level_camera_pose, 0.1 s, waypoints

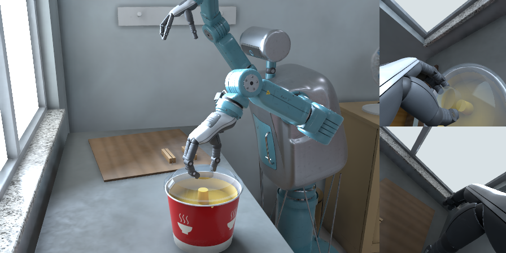R -36 145 1544, 0 100 0, -98 0 -20, 96, tips 15 -12 123, 21 106 124, 4 106 125. L 32 389 881, 0 100 -2, 80 1 60, 39, tips 15 -19 124, 24 -73 125, 7 -73 125. Base. Camera 574, 0 31 95, 100 0 0
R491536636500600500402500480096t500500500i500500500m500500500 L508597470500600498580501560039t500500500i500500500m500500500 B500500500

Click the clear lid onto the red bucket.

L508601470499600499580501560025t500491498i499505499m499505498
